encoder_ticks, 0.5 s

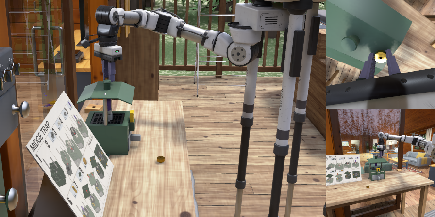R joints 42 103 -80 89 -76 100 -157, 780 36 1043, 0 0 -100, 44 -90 0, 25. Torso joints 627. Base. Camera 1023 1637 1504, -25 -91 -34, -96 27 1
2528,3225,1135,3058,1179,3183,257,25,627,0,0,2048

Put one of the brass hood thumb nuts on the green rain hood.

2535,3244,1111,3061,1197,3157,605,0,627,0,0,2048
